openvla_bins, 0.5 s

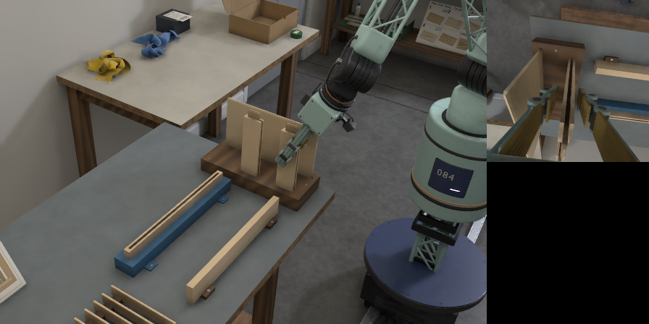R 126 -22 1543, -41 57 71, -55 47 -69, 44. Base. Camera 1037, 5 -81 -58

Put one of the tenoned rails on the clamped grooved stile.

128 129 128 128 128 128 0 128 128 128
